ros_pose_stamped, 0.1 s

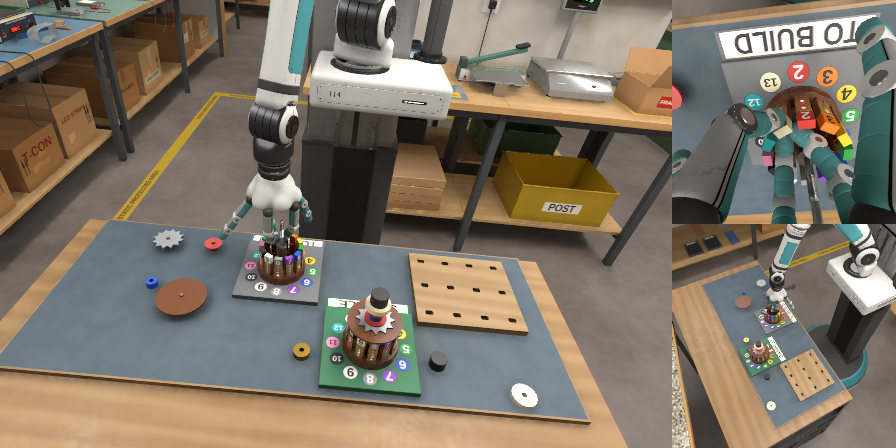R 432 -143 86, 0 0 -100, 86 52 0, 8, tips 0 -12 147, 89 -29 145, 7 10 147, -7 10 147, -100 -33 140. Base. Camera 1102 -19 639, -80 0 -60, -6 99 8
pose: {position: {x: 0.4319, y: -0.1429, z: 0.0858}, orientation: {x: -0.492, y: -0.870, z: -0.001, w: 0.001}}
gripper: {position: 0.0080}
thumb: {thumb_x: 0.0000, thumb_y: -0.0118, thumb_z: 0.1468}
index: {index_x: 0.0893, index_y: -0.0295, index_z: 0.1452}
middle: {middle_x: 0.0069, middle_y: 0.0100, middle_z: 0.1469}
ring: {ring_x: -0.0070, ring_y: 0.0100, ring_z: 0.1466}
little: {little_x: -0.1000, little_y: -0.0328, little_z: 0.1399}
base: {forward: 0.0000, left: 0.0000, turn_left: 0.000}

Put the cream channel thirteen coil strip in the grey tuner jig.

pose: {position: {x: 0.4318, y: -0.1426, z: 0.0858}, orientation: {x: -0.492, y: -0.870, z: -0.001, w: 0.001}}
gripper: {position: 0.0088}
thumb: {thumb_x: 0.0000, thumb_y: -0.0116, thumb_z: 0.1463}
index: {index_x: 0.0890, index_y: -0.0294, index_z: 0.1453}
middle: {middle_x: 0.0066, middle_y: 0.0106, middle_z: 0.1467}
ring: {ring_x: -0.0067, ring_y: 0.0105, ring_z: 0.1464}
little: {little_x: -0.1000, little_y: -0.0325, little_z: 0.1402}
base: {forward: 0.0000, left: 0.0001, turn_left: 0.000}
